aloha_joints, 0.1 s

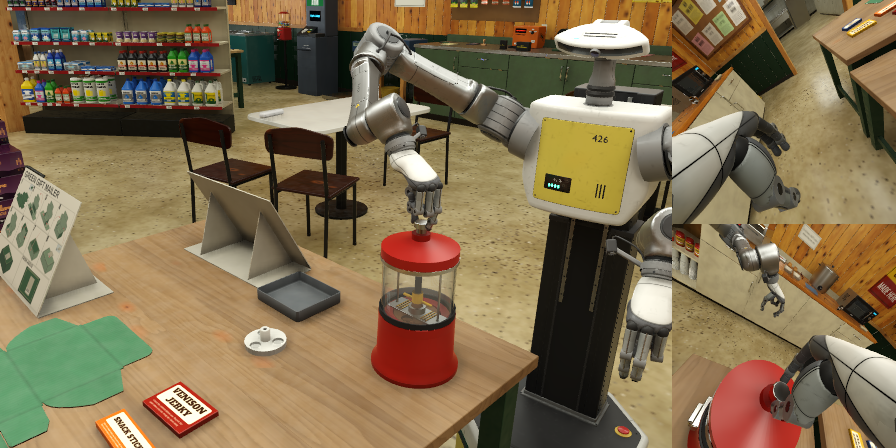R joints 118 70 -128 102 -26 36 121, 588 -166 353, 0 0 -100, 34 94 0, 15, tips 15 28 134, 16 73 135, 7 47 79, -11 43 71. L joints 42 63 -47 130 37 -89 77, 600 273 204, 0 0 -100, -98 -17 0, 56, tips 13 -15 134, 26 -87 135, 7 -87 135, -11 -43 72. Torso joints 682. Base. Camera 1569 411 794, -72 -59 -37, -64 77 0
[0.733, 1.095, -0.825, 2.262, 0.650, -1.546, 1.344, 0.54, 0.013, -0.015, 0.134, 0.026, -0.087, 0.135, 0.007, -0.087, 0.135, -0.011, -0.043, 0.072, 2.066, 1.230, -2.226, 1.778, -0.457, 0.622, 2.117, 0.15, 0.015, 0.028, 0.134, 0.016, 0.073, 0.135, 0.007, 0.047, 0.079, -0.011, 0.043, 0.071, 0.682, 0.000, 0.000, 0.000]

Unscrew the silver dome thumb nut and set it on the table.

[0.733, 1.095, -0.825, 2.262, 0.650, -1.546, 1.345, 0.54, 0.013, -0.015, 0.134, 0.026, -0.086, 0.135, 0.007, -0.087, 0.135, -0.011, -0.044, 0.071, 2.067, 1.230, -2.226, 1.779, -0.457, 0.622, 2.117, 0.00, 0.016, 0.044, 0.130, 0.018, 0.058, 0.131, 0.007, 0.047, 0.076, -0.011, 0.043, 0.068, 0.682, 0.000, 0.000, 0.000]
